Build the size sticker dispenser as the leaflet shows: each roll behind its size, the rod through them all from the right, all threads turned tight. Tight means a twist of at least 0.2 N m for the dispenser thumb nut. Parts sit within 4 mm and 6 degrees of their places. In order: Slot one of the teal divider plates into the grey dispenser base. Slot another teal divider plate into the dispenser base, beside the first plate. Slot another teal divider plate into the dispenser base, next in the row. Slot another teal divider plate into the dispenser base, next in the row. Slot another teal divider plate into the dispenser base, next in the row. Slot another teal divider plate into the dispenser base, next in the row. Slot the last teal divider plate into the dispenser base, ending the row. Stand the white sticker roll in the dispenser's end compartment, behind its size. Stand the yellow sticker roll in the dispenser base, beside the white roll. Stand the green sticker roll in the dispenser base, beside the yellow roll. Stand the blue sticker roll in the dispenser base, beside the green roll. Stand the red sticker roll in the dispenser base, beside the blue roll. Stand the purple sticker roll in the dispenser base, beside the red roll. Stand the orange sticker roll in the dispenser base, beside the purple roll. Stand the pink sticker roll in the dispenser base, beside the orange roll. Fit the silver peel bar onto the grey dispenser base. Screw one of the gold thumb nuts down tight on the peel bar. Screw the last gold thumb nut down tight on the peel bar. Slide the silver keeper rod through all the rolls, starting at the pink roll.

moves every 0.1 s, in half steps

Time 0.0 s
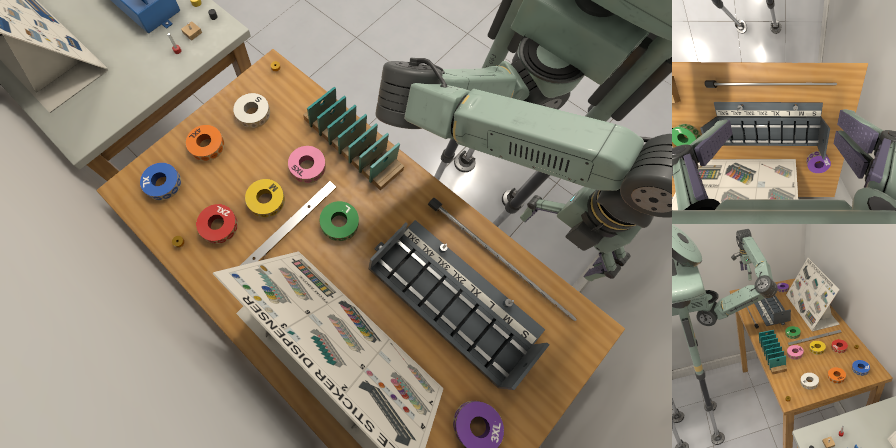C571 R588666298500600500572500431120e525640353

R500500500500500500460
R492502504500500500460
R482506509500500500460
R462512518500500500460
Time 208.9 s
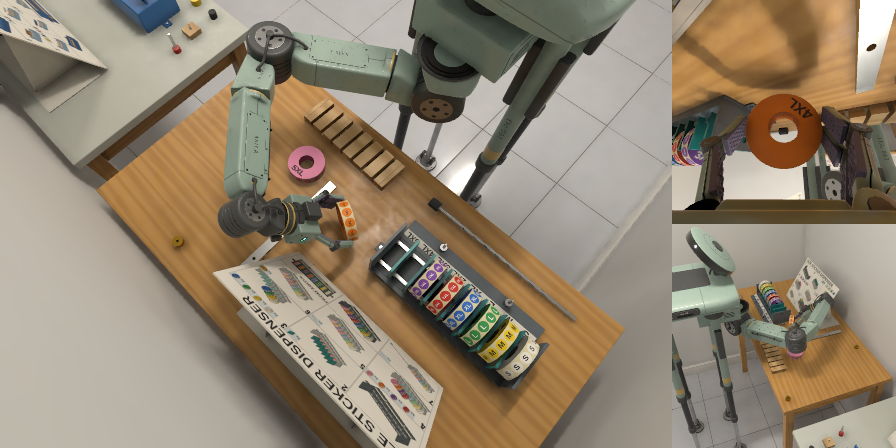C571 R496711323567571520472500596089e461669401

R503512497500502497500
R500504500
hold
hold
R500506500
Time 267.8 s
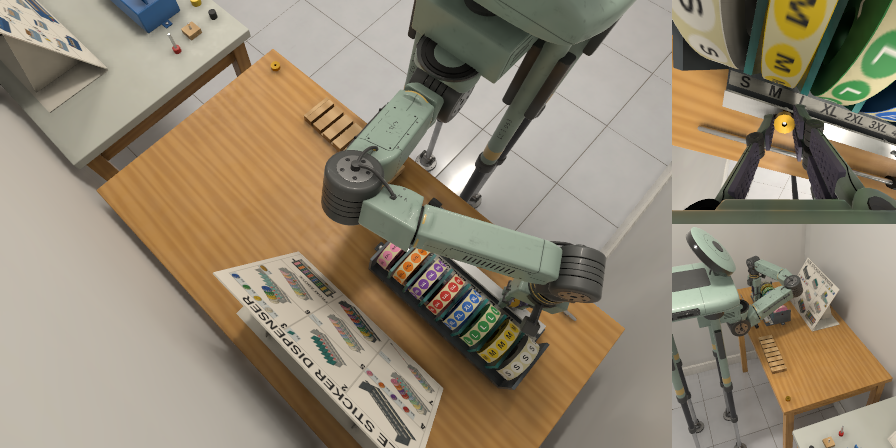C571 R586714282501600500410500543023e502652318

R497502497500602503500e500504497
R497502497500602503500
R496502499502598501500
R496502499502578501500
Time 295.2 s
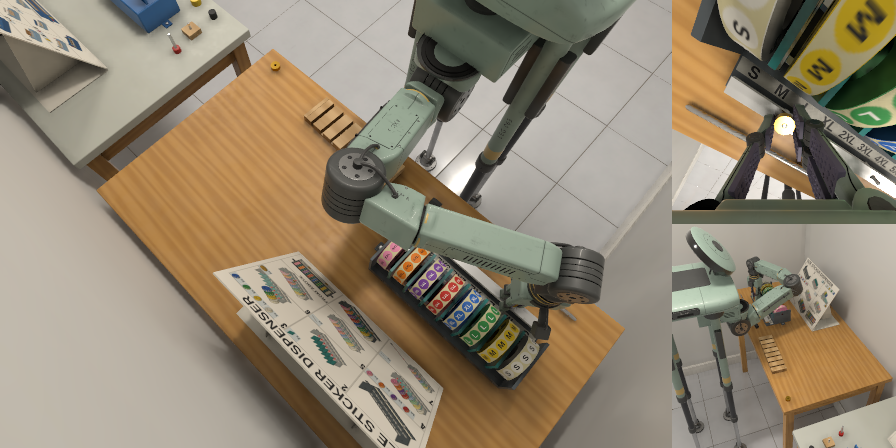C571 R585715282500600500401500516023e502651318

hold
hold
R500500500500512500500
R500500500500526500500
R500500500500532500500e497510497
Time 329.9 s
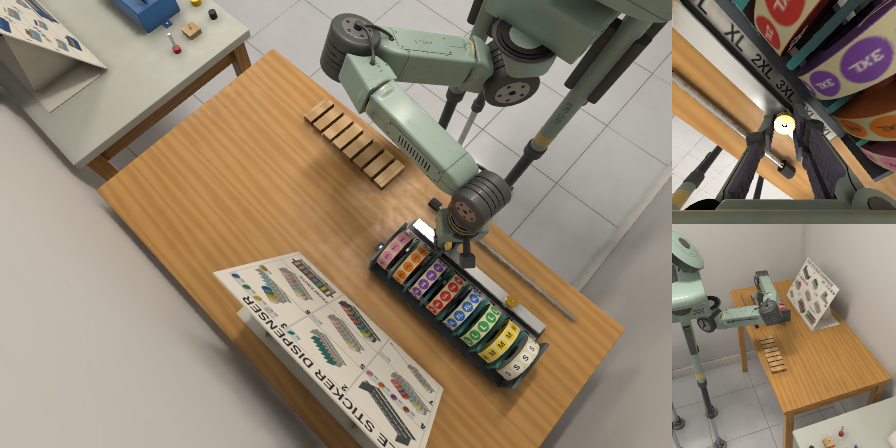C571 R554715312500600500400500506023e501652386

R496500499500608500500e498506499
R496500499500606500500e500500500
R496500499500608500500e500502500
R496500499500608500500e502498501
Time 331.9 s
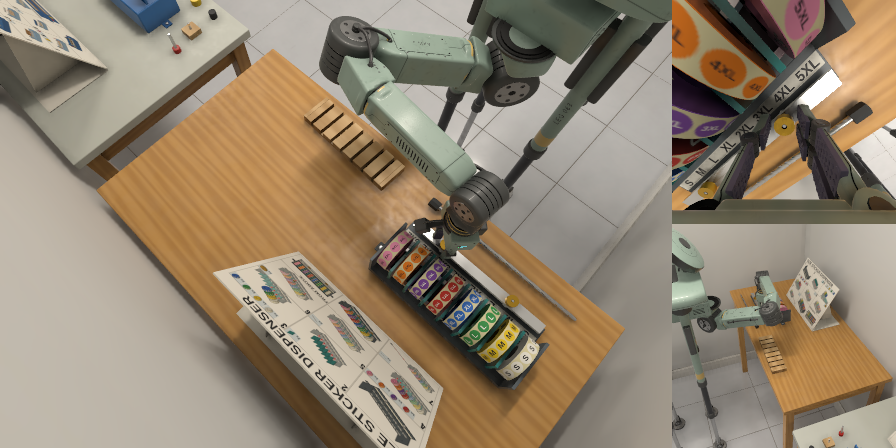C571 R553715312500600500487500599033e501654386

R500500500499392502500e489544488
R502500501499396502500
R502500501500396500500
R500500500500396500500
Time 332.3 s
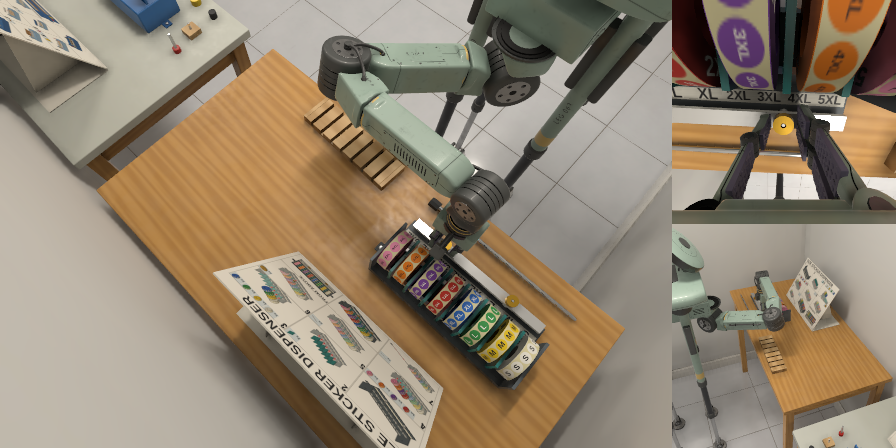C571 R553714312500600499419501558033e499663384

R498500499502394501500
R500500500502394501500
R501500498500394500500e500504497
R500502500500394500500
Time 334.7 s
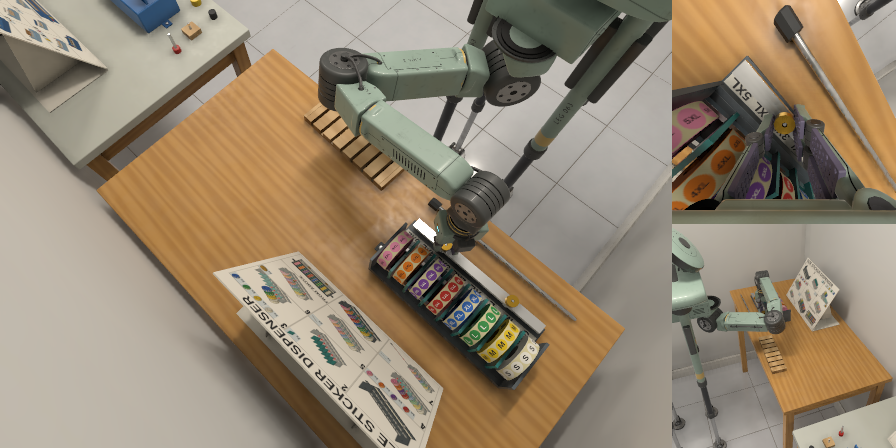C571 R553715312500600500600500503024e498667383

R498500499500606500500
R498500499500608500500
R498500499500608500500
R498500499500608500500
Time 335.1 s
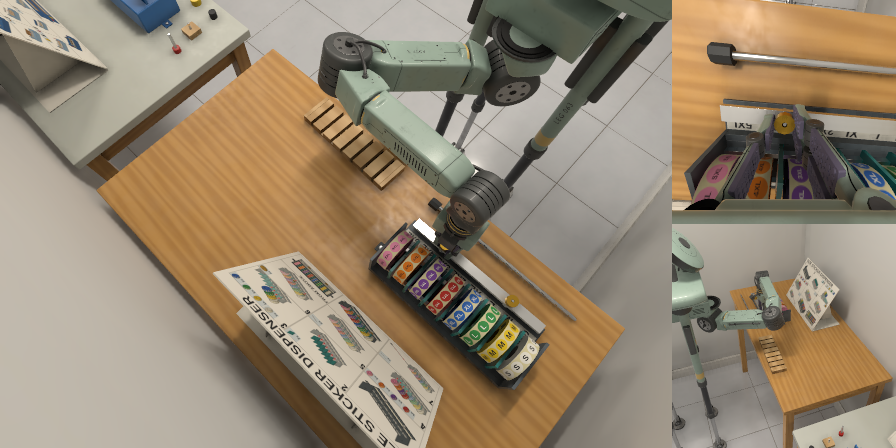C571 R553715312500600500571500430023e499659385

R498500499500608500500
R498500499502606501500
R500500497502606501500e506482500
R498500496500606500500e503490503
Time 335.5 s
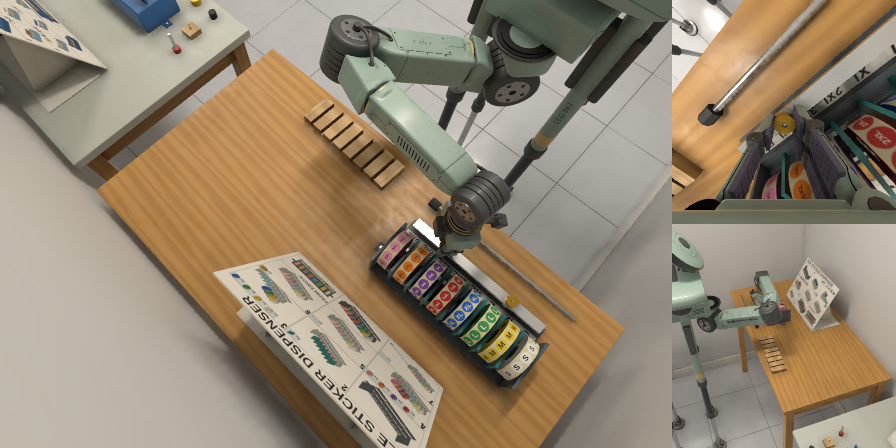C571 R553715313500600500497500400023e501652386

R497500497500606500500e500504497
R497500497500610500500e501500498
R497500497500606500500e501500498
R497500497500608500500e501500498
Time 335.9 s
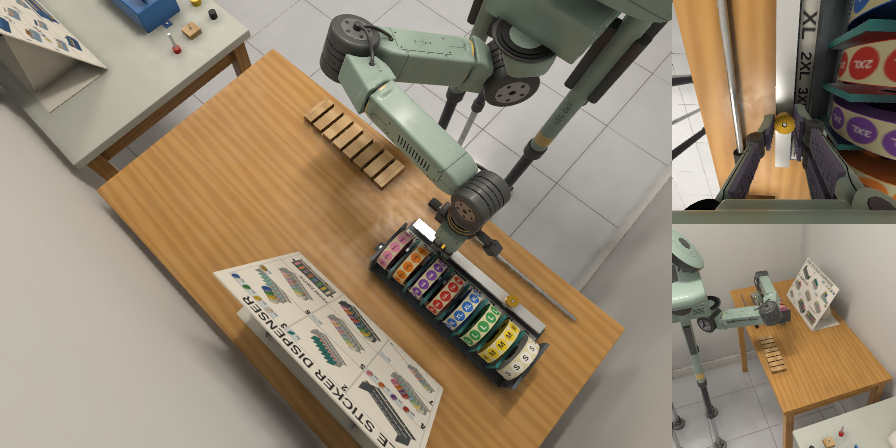C571 R554715313500600500425500433023e501652387

R497500497500608500500e503494500
R497500497500608500500e500502497
R497500497500608500500e500502497
R497500497500608500500e497510497
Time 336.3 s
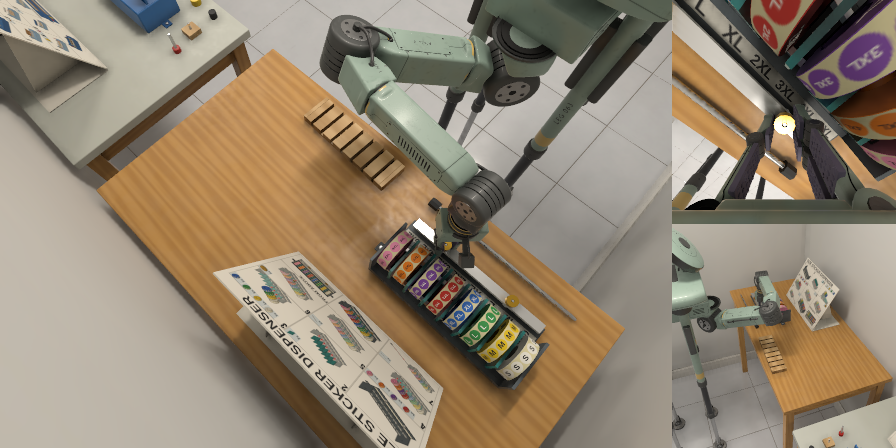C571 R554715312500600500400500509023e501652386

R496500499500606500500
R496500499500608500500e500502500
R496500499500608500500e500502500
R496500499500608500500e500502500
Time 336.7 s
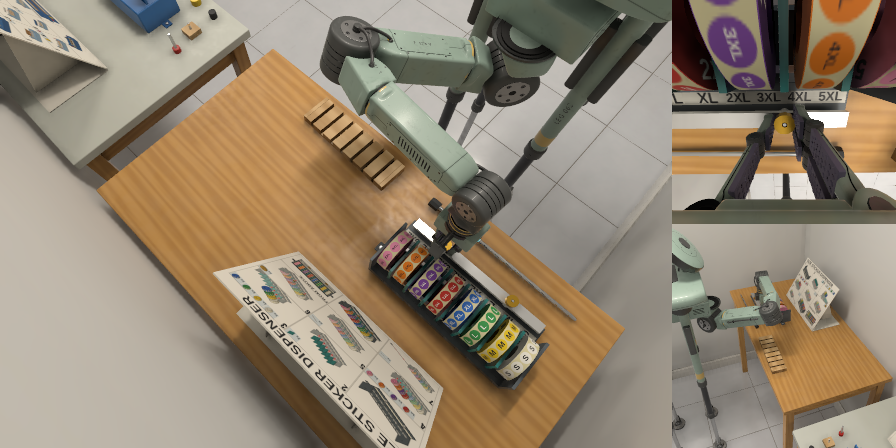C571 R554715312500600500437500577023e501652386

R496500499500610500500e500500500
R496500499500610500500e502494501
R496500499500608500500e500500500
R497500500500604500500
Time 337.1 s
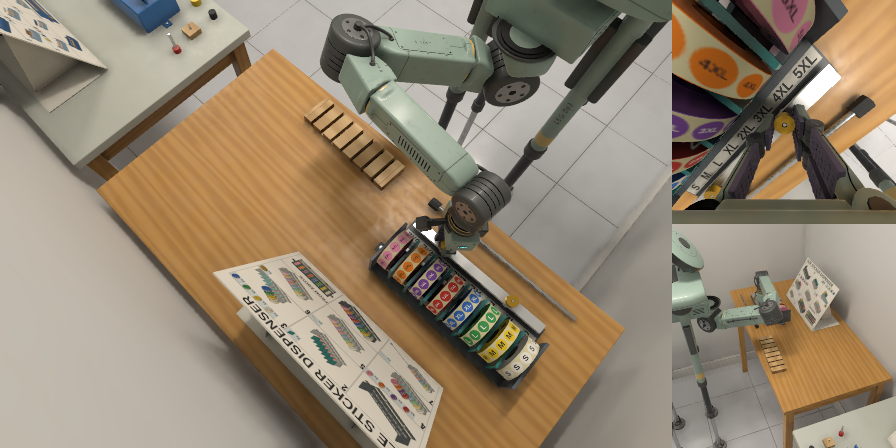C571 R554715312500600500514500599023e501652386

R497500500500586500500e506480505
R497500500500564500500
R497500500500534500500
hold
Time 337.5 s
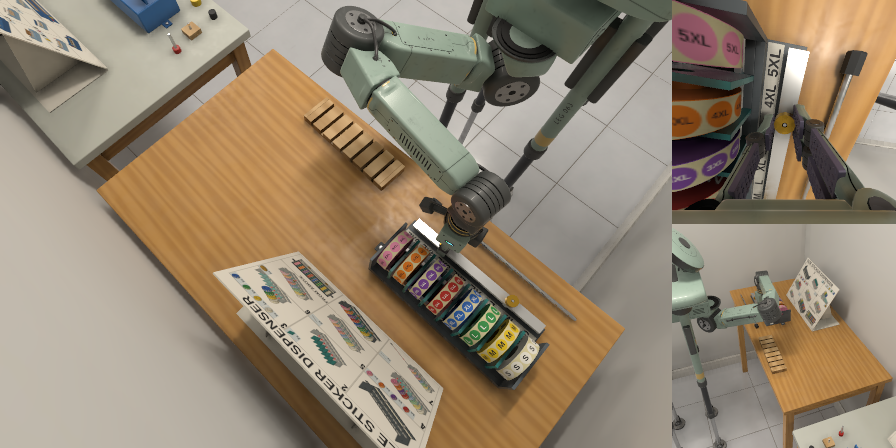C571 R554715312500600500557500582023e503648387

hold
R497500500500478500510
R497500500500452500500
R497500500500424500500
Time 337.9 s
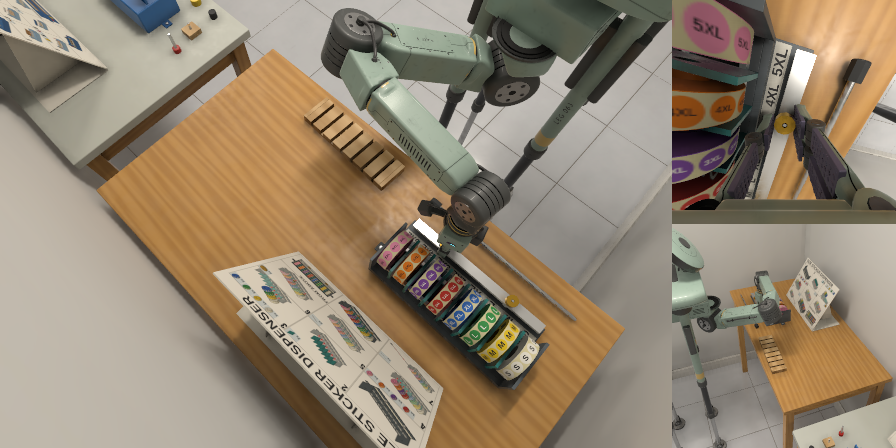C571 R553715312500600500543500590028e502650387

R500500500500404500500e486544491
R500500500500394500500
R500500500500394500500
R500500500500392500500
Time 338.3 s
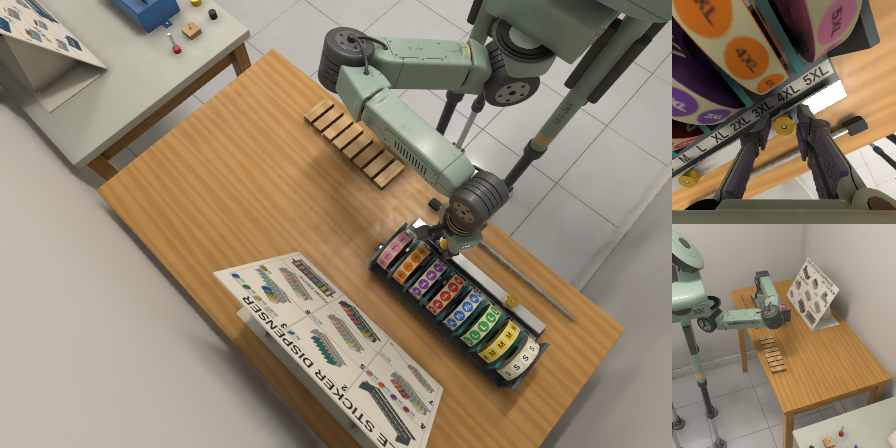C571 R553715312500600500468500595033e499659385

R500502500500392500500
R500500500499394502500
R500500500499396502500e496538486
R502500501502396501500e496528489
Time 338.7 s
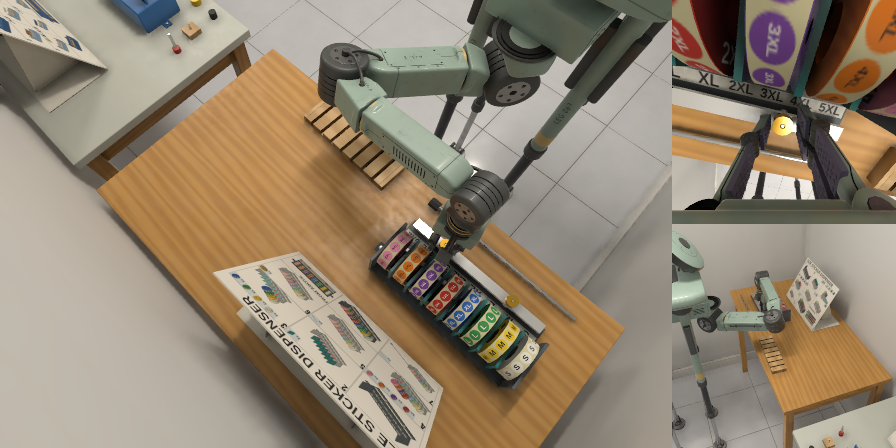C571 R553715312500600499409500541033e498667383

R501500498500394500500e501498498
R500500500500394500500
R499500502500392500500e500508497
R500500500500392500500e502490501
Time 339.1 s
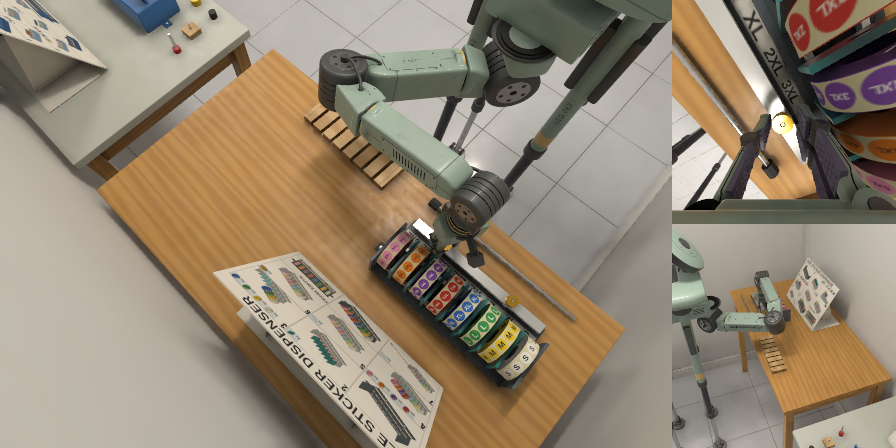C571 R553715312500600500408500462033e498668383

R501500498500394500500
R500500500500392500500e500500500
R500502500500392500500e500494503
R500500500500396500500
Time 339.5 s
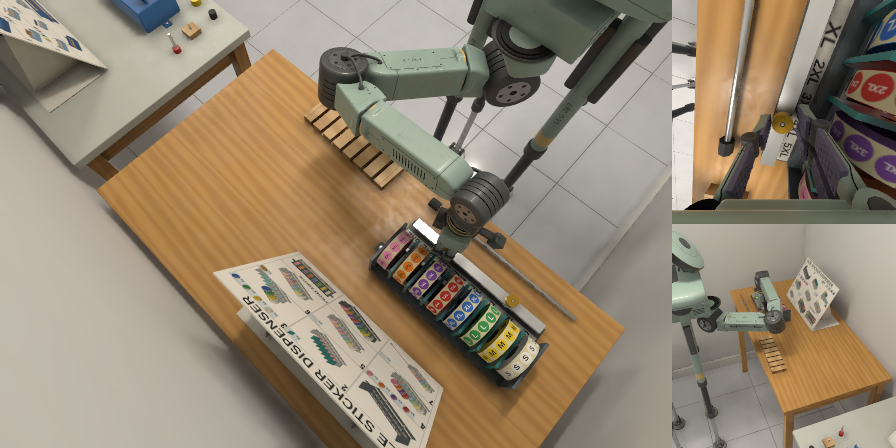C571 R553715312500600500464500407033e498667383

R500500500500394500500e500500500
R500500500500394500500e500492503
R500500500500394500500
R500500500500392500500e499502502
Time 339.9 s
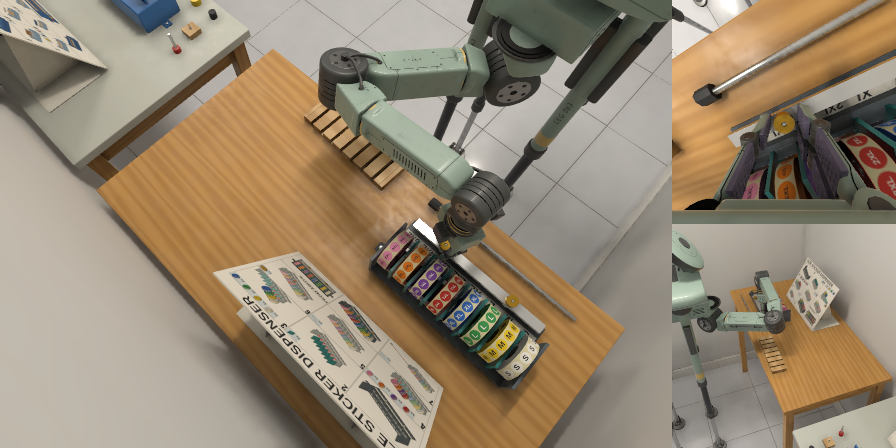C571 R553715312500600500533500406033e498668382

R500500500500392500500e500494503
R500500500500394500500
R500500500500392500500e502492501
R498500499500392500500e500492503
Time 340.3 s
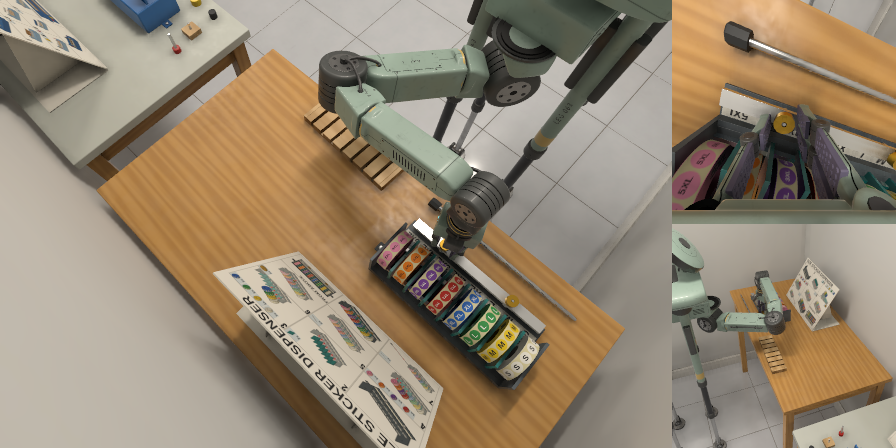C571 R553715312500600500595500469033e498667383

R500500500500396500500
R500500500500414500500
R500502500500444500467
R500500500500490500500
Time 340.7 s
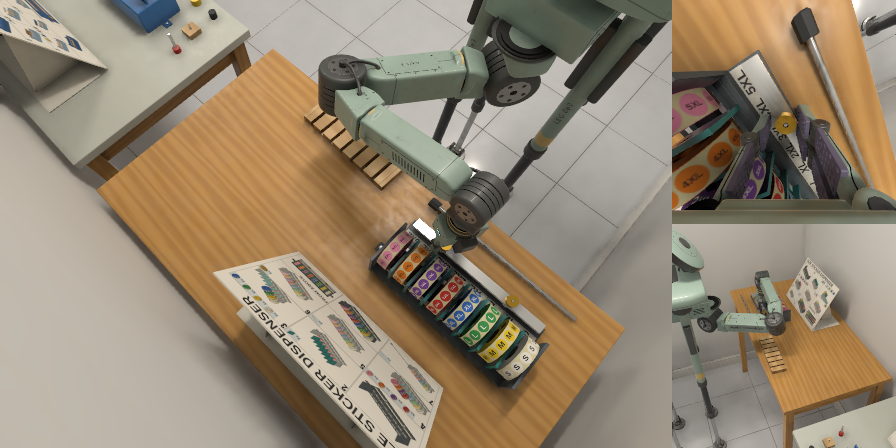C571 R553715312500600500595500531031e498671382

R500500500500536500500
R500500500500574500500
R498500499500598500500
R498500499500606500500
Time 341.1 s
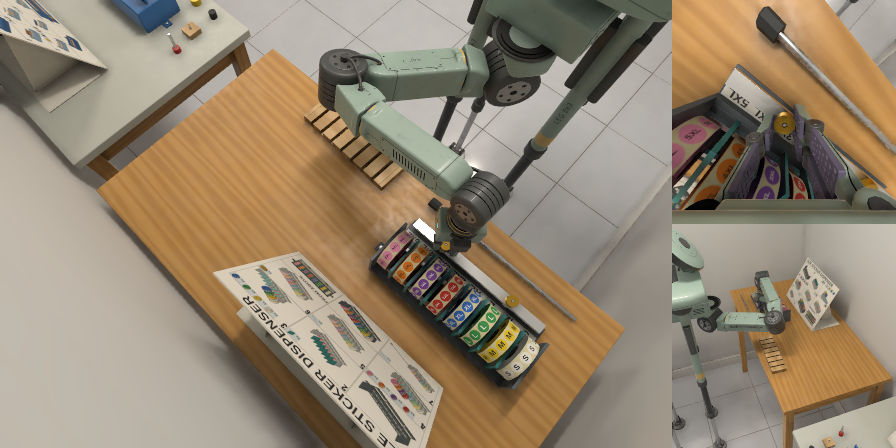C571 R553715312500600500599500484023e498667383

R498500499500608500500
R498500499500606500500e509456511
R498500499500606500500
R498500499500606500500
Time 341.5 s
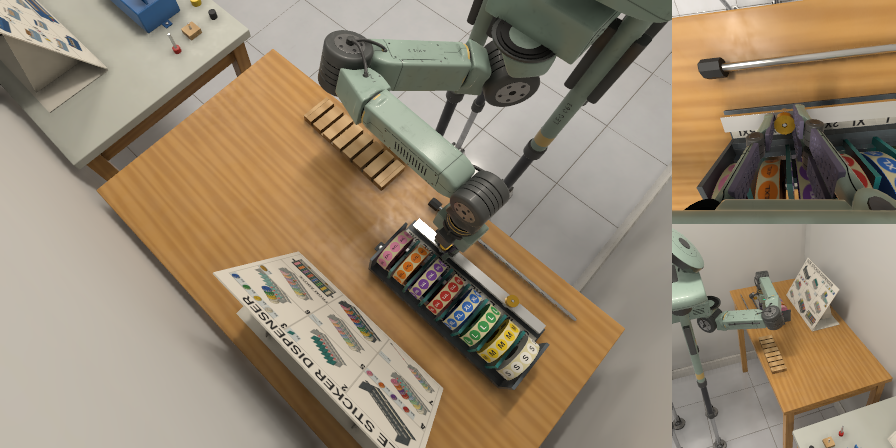C571 R553715312500600500564500423023e500658385

R498500499502606501500
R498500499502610501500
R497500497500606500500e504488501
R497500497500606500500e501498498
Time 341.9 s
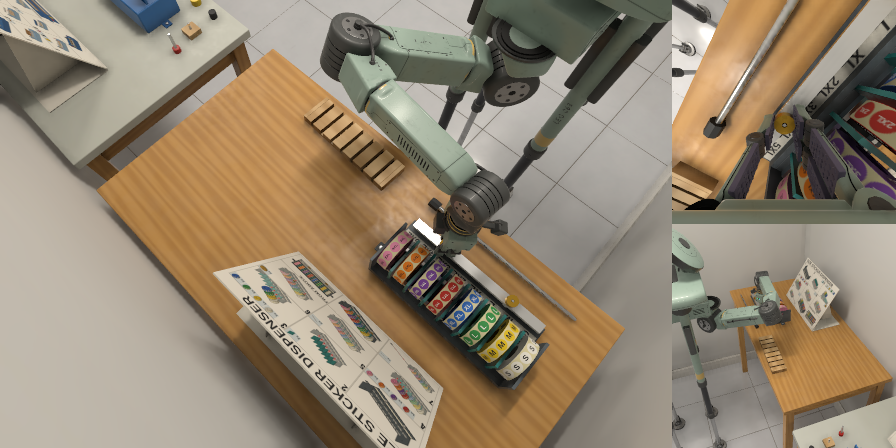C571 R554715313500600500479500402023e501652387

R497500497502608501500e498508493
R497500497502608501500
R497500497500608500500e501500498
R497500497500606500500e498506499
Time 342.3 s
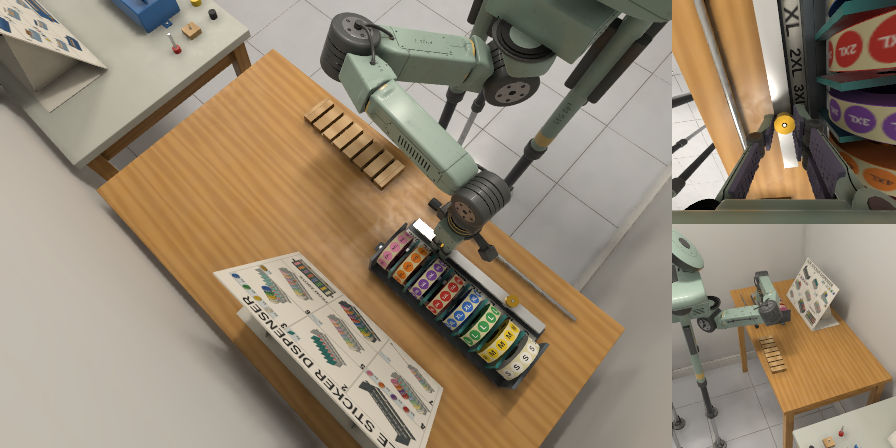C571 R554715313500600500415500447023e501652387

R497500497500610500500e500496503
R500500500500482500500e500500500
R500500500500434500500
hold
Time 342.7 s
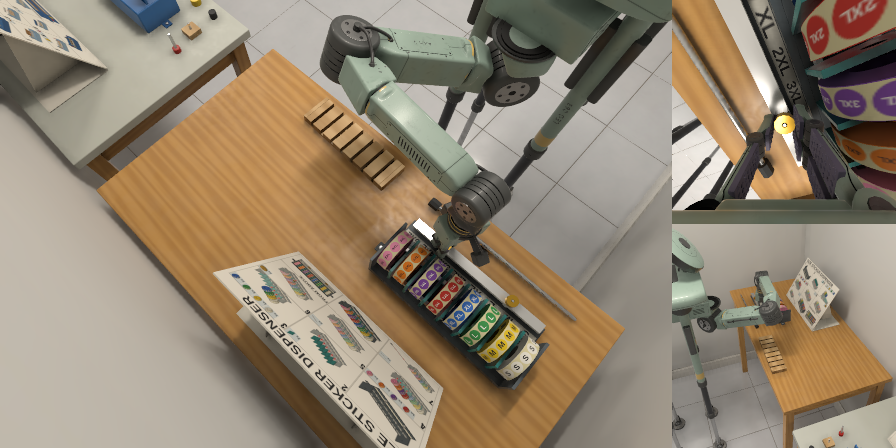C571 R554715312500600500408500462023e501652386

hold
hold
R500500500500514500500
R500500500500528500500
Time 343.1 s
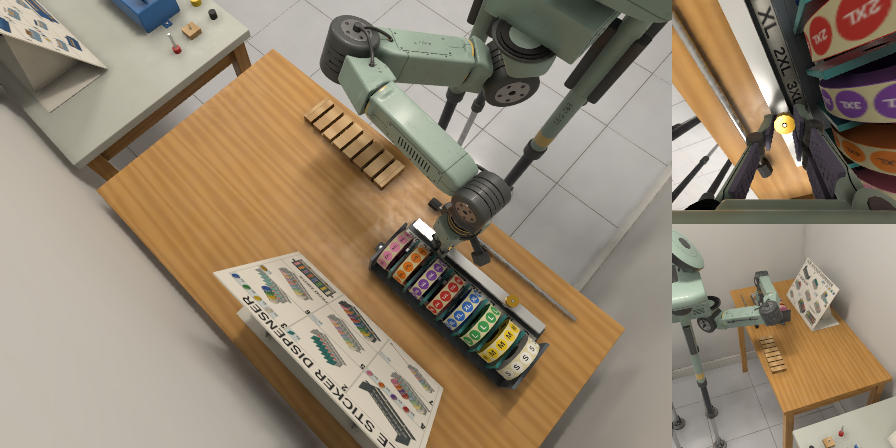C571 R554715312500600500407500462023e501652386

R500500500500532500500
R500500500500532500500e497508500
R500500500500532500500e493522496
R500500500500532500500
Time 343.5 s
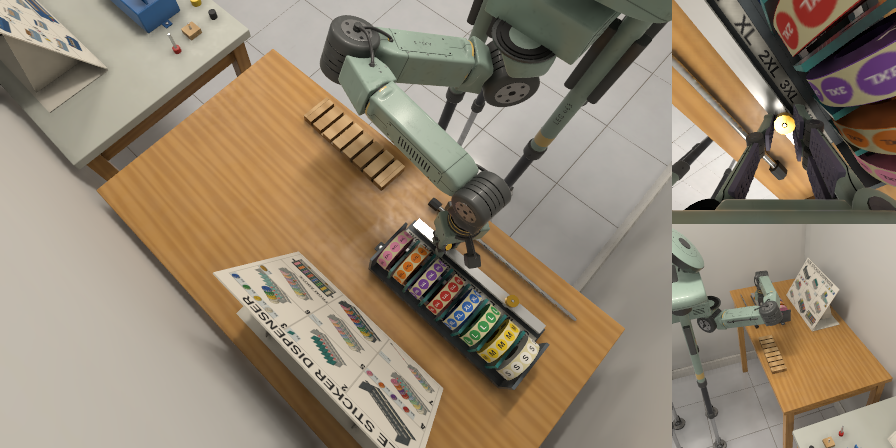C571 R554715312500600500401500485023e501653386

R500500500500534500500e500498500
R500500500500534500500
R499500502500534500500
R499500502500534500500
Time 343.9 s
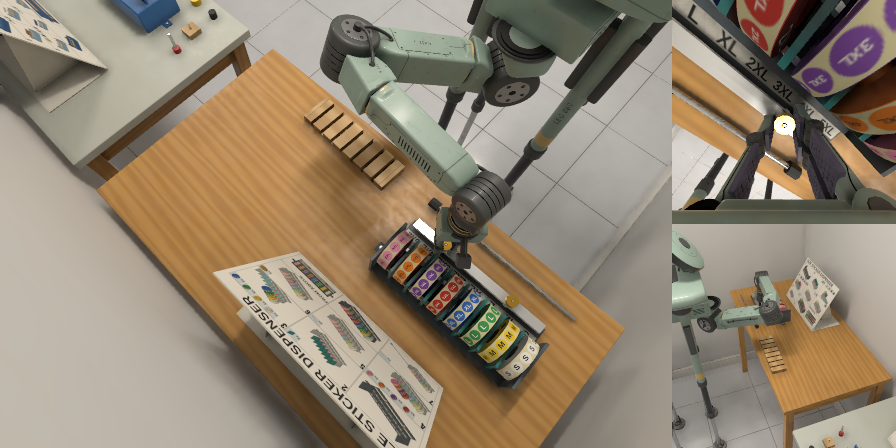C571 R554715312500600500400500509023e502651386

R499500502500534500500e498506499
R499500502500534500500e493524496
R499500502500534500500
R499500502500536500500
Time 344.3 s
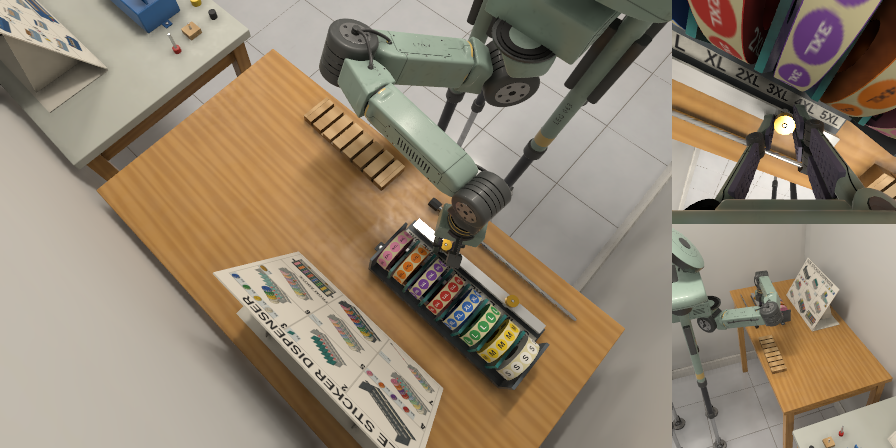C571 R554715312500600500404500530023e501653386

R499500502500534500500
R499500502500532500500
R500500503500522500500
hold
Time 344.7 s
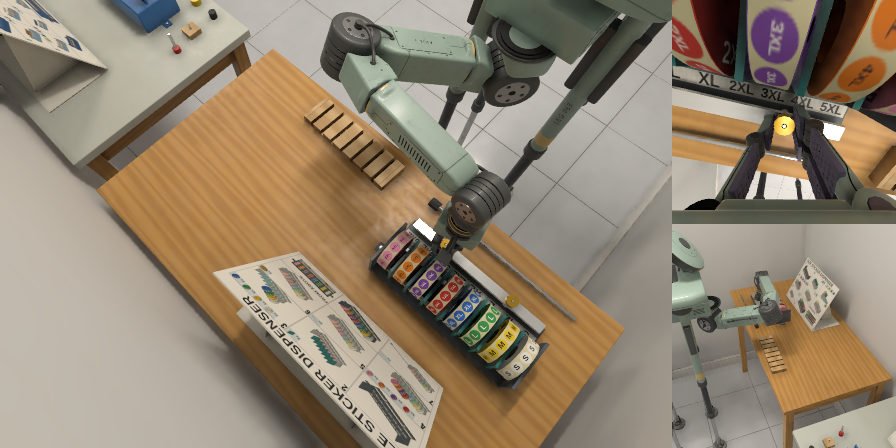C571 R554715312500600500414500551023e502651387

hold
R500500500500500500500
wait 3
R500500500500500500513
hold
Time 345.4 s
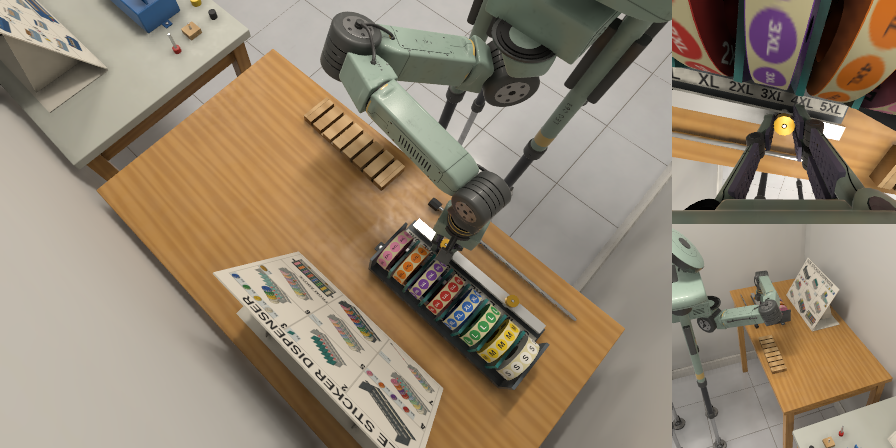C571 R554715312500600499414500552023e502650387

hold
hold
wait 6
R502502501
R502502501501502498500
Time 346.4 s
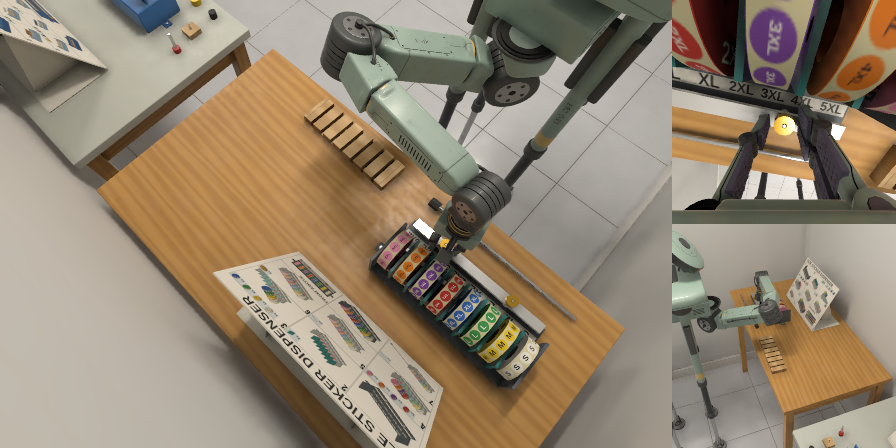C571 R554715312500600499415500552036e502650387

hold
R500502500500500500500
hold
R500500500
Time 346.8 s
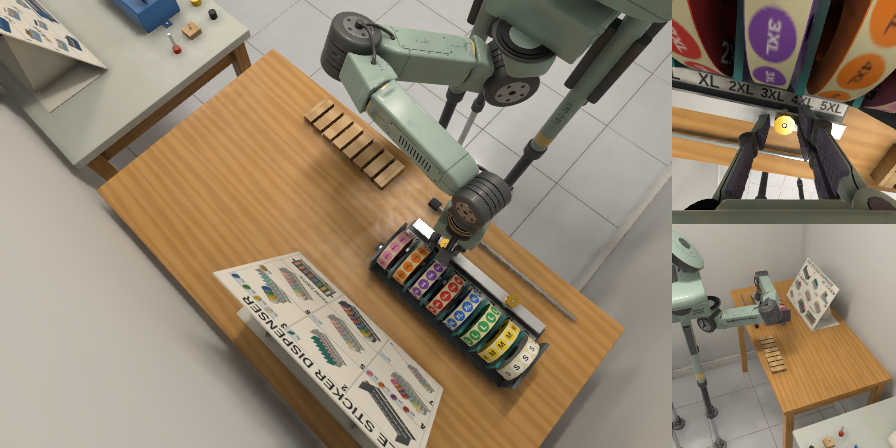C571 R554715312500600500415500552036e502650386

R502494501
R500484503
R500466503e496512499
R500450500e495518493
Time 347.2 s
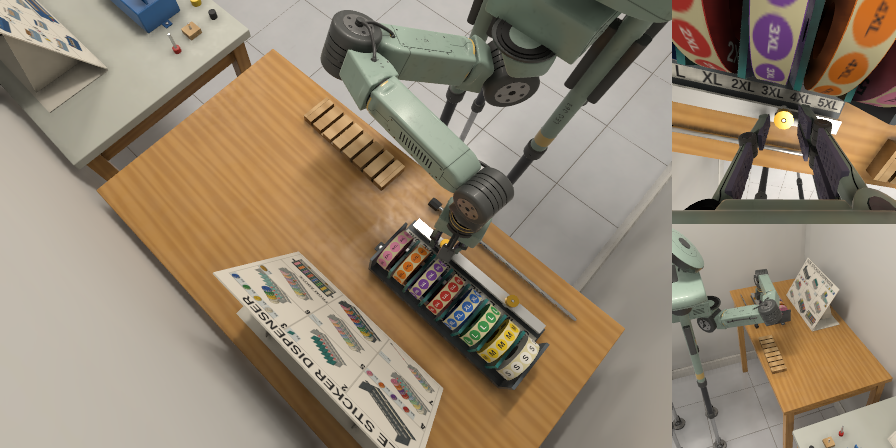C571 R554711313500600500415500552036e502651387

R500442500e501498496
R500440500
R501452498
R500472500
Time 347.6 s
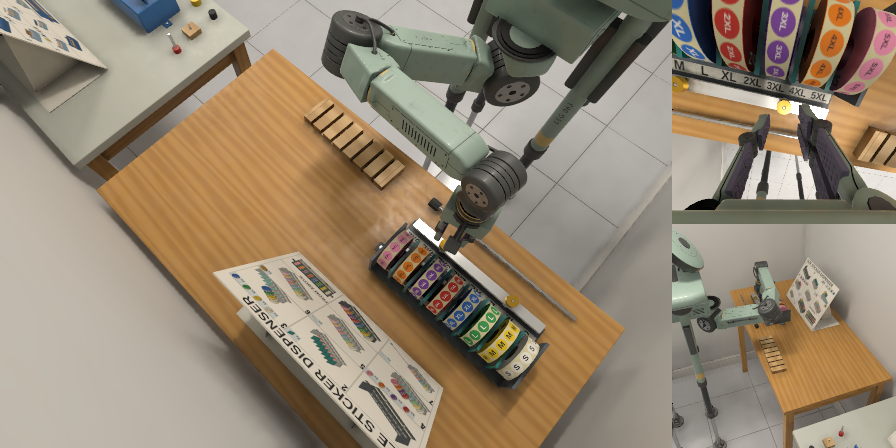C571 R554699313500600500415500552036e502649387

R500486500
hold
hold
hold
B499501500
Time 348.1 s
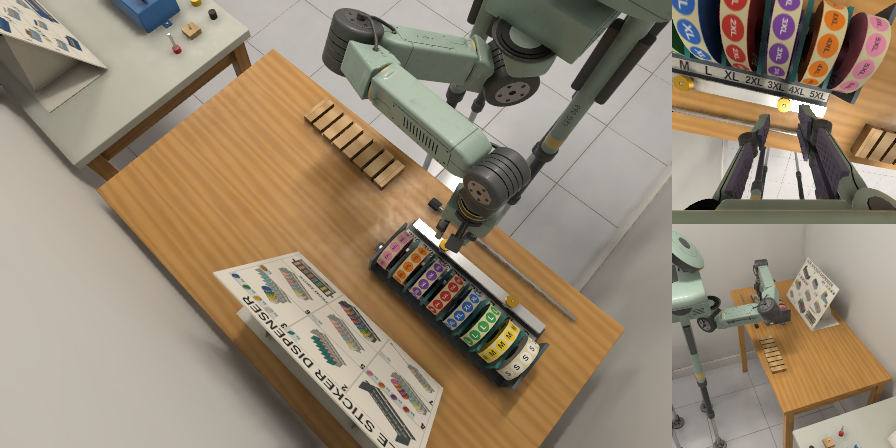C571 R554697313500600500415500552036e503648387

B497506500
B494513500
B490521500
B486527500
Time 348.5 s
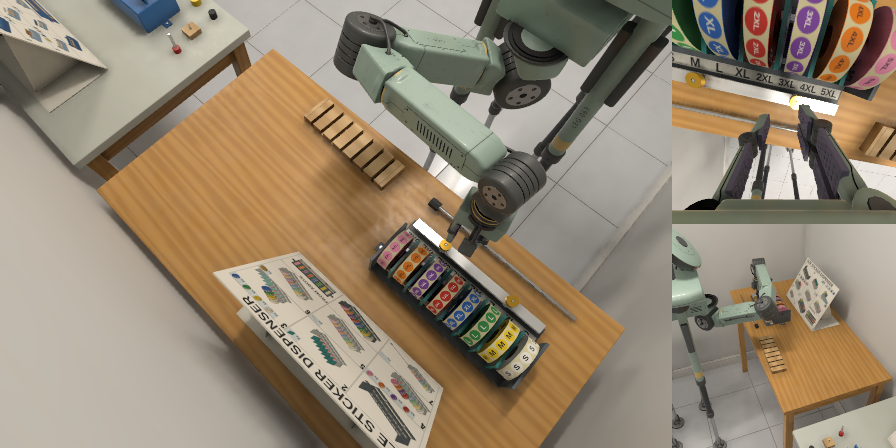C571 R559697311500600500415500552036e508648385

B483532500
B481536500
B480537500
B480538500
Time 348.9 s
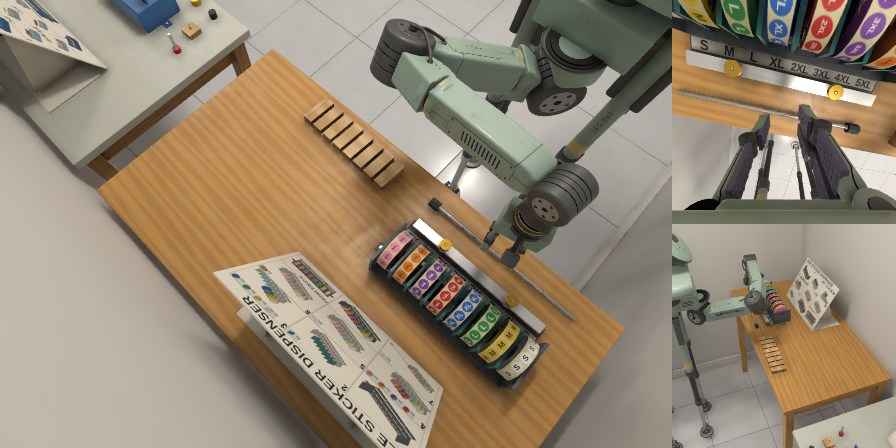C571 R578697305500600500415500552036e525648380

B481537500
B483534500
B486528500
B489522500
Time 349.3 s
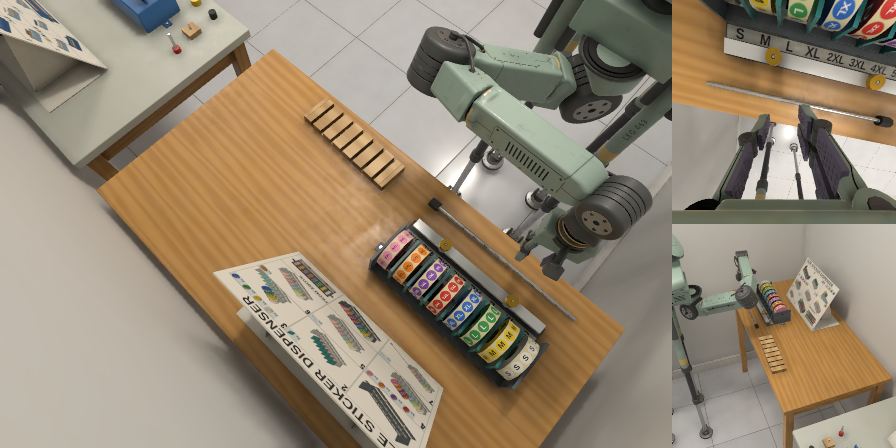C571 R593697301500600500415500552036e541648375

B492515500
B495508500
hold
hold
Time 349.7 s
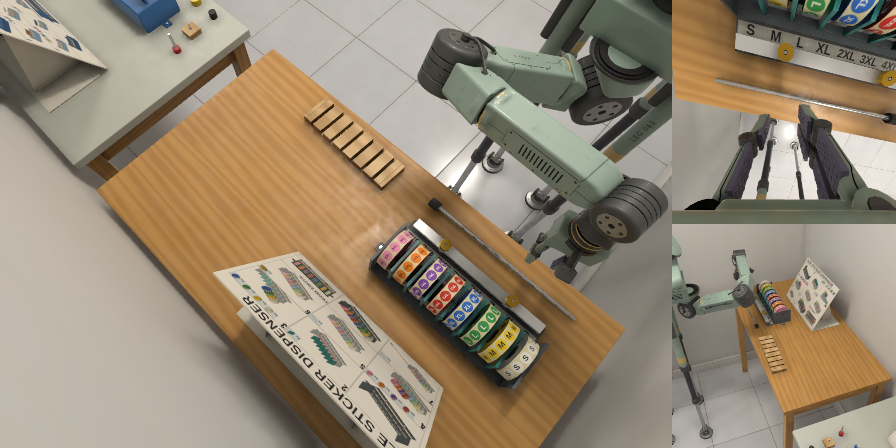C571 R597697300500600500415500552036e546648374

hold
hold
hold
R497502503500506500490
R495502503501514498500
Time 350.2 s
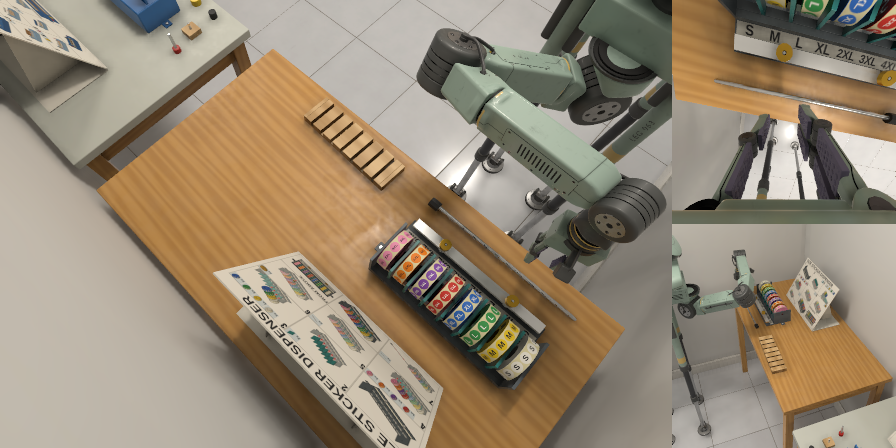C571 R596697300500600500416500554036e546648374

R489504507500528497500
R483508511500540494500
R477512518501556493500e496502539
R473514519501566493500e489524538
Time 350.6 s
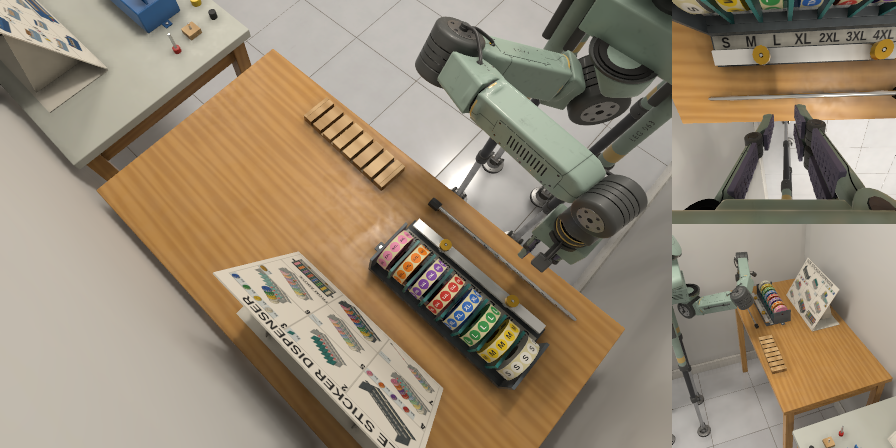C571 R594698302503600500431502572026e545647380

R470514520501574493500e490524543
R469514521502578491500
R468514523502580491500
R468516523501582490500
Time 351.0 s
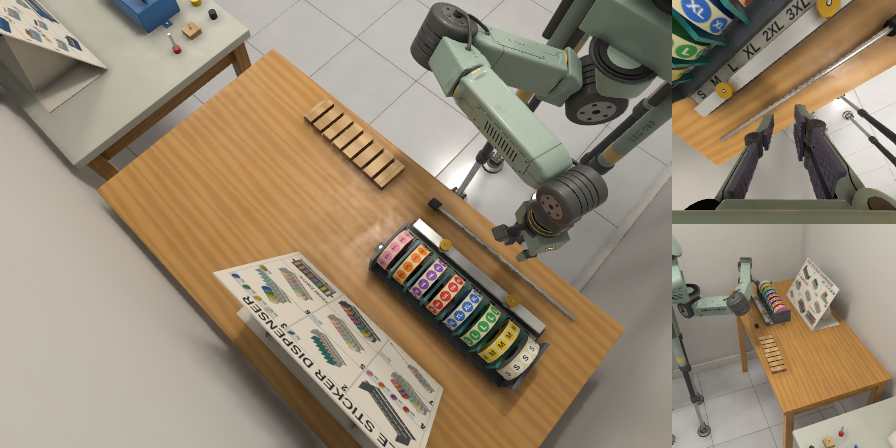C571 R586702307509600497489504599026e545649392

R465516523501582490500e501518558
R468514523502578491500e497530550
R472514518501570493500e505510546
R476512516501562493500e512494544
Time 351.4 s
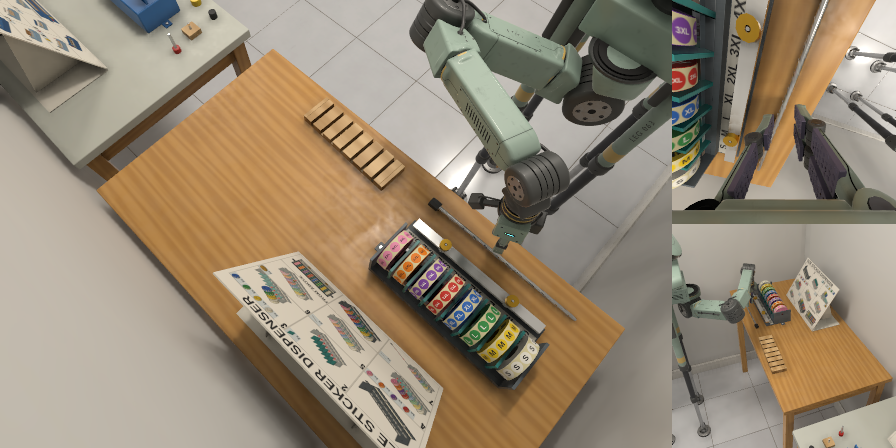C571 R579706312512599491547502588026e545652404

R481510513501548496500e511490533
R487510510501534496500
R493516505501518498500
R499520502500506500500
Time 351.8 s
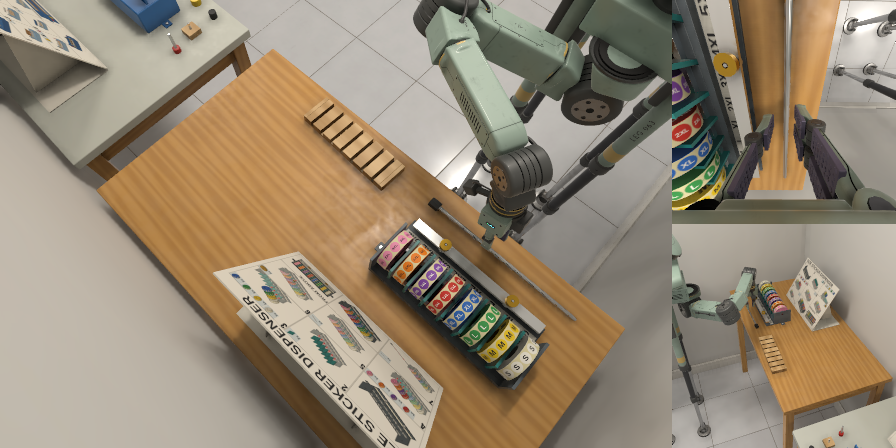C571 R576708314512598488569500572026e547651409

R500512500
R499504502500500500500
R500500500
hold
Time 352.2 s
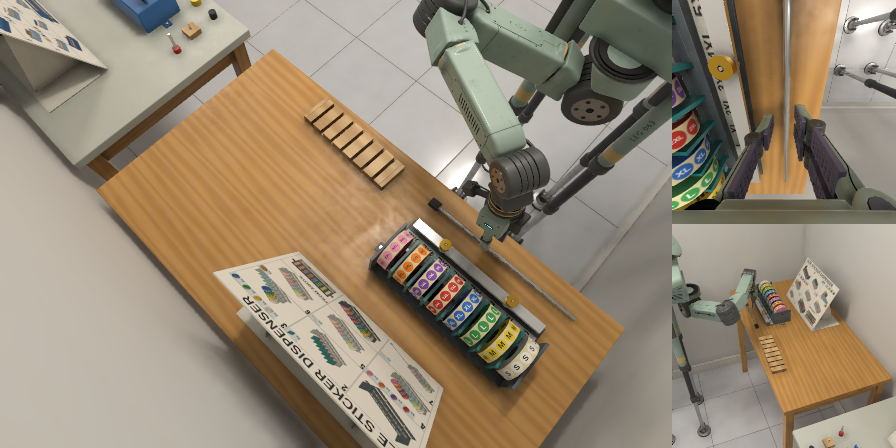C571 R576710314512598488570500572026e547651410

R501502498
R504510498
R508520496
R509534495500498500500
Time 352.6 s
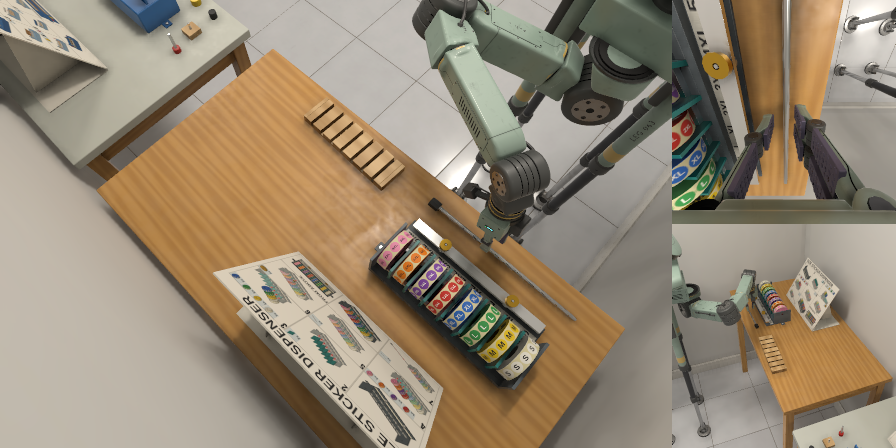C571 R577712314512598488570500572026e546652409

R508546496
R507542498
R503528500
R500512500
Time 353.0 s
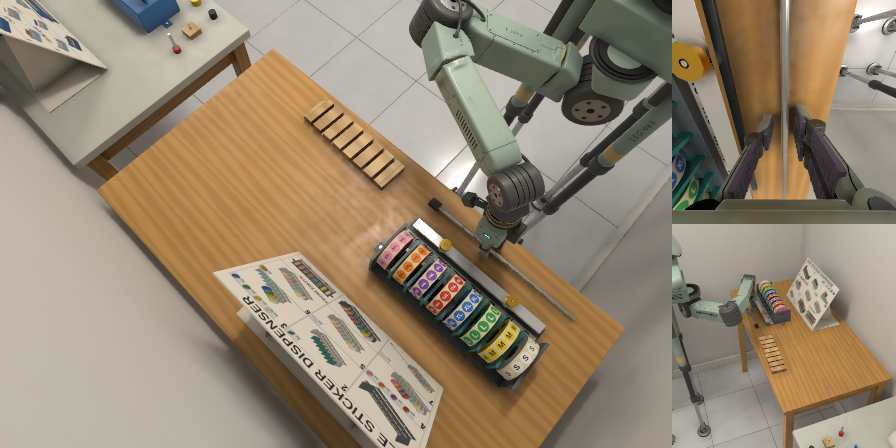C571 R578721313512599488569500572026e545654407

hold
hold
R500500503500500500474
hold
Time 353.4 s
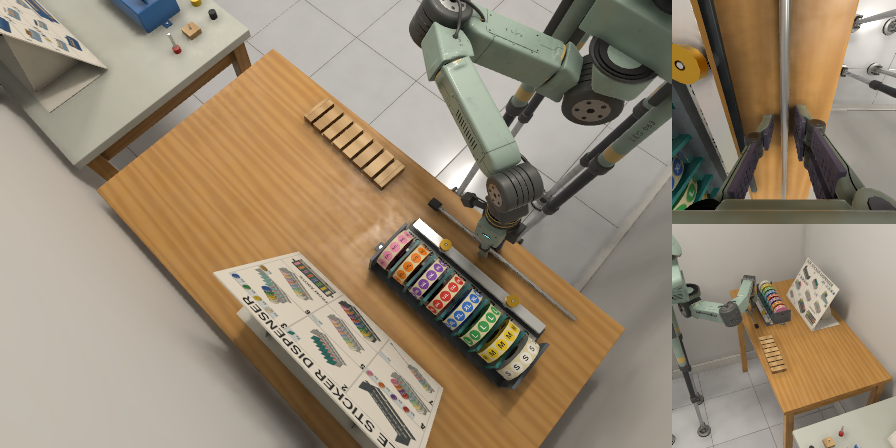C571 R578721313512599488569500572024e545655407

R500500500
hold
hold
hold
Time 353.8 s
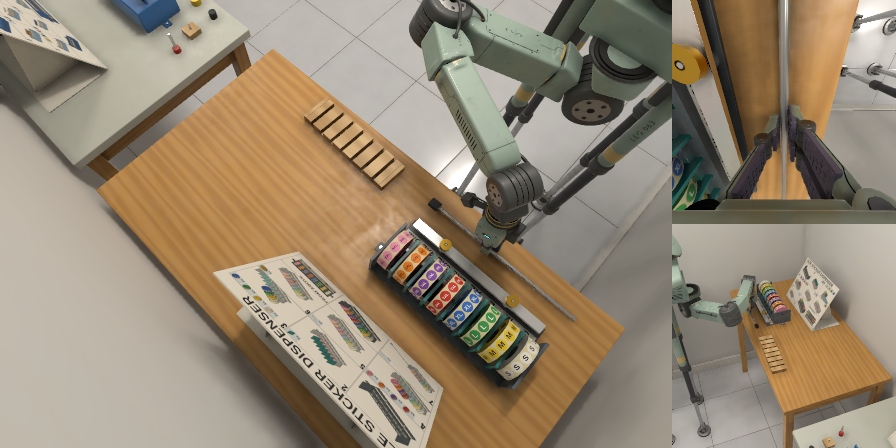C571 R578721313512598488569500572010e545655407

hold
hold
hold
hold
